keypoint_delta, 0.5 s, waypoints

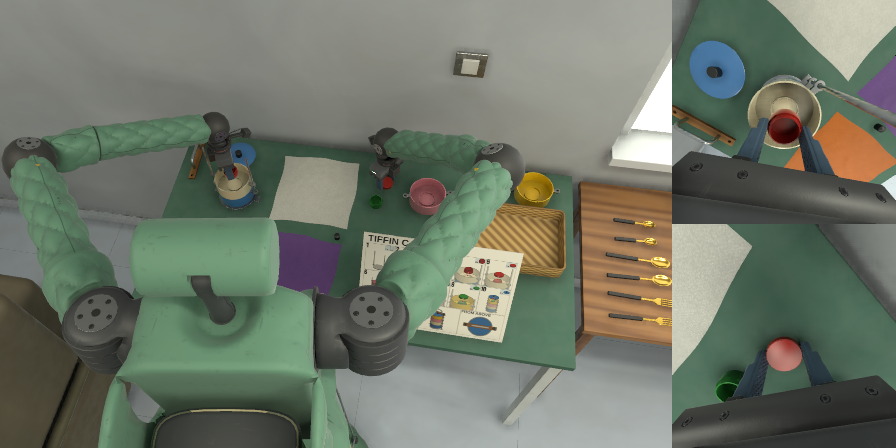R 90 1658 1146, 0 100 0, 72 0 69, 46. L -408 1531 1118, 0 100 0, 26 0 -97, 43. Base. Camera 1672, -4 86 51, 100 5 0

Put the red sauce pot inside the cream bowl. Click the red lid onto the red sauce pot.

R500500500504500504497500497 L500549500499500506501499497 B500500500
